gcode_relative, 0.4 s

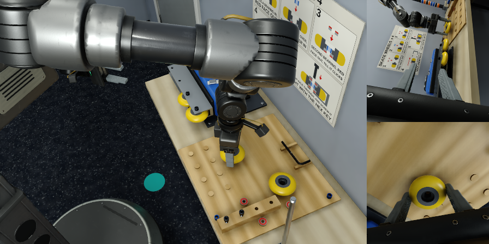R 351 -464 778, -1 0 -100, -95 -30 1, 70. L 409 -39 883, 13 -99 0, 0 0 -100, 46. Camera -185 -747 1605, 52 43 -74, 51 -85 -13

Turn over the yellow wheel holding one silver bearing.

T1 G91 G1 X-1.0 Y-0.4 Z-10.4 A0.1 B-0.4 C0.0 S90.1
T2 G91 G1 X-0.5 Y-0.2 Z-0.3
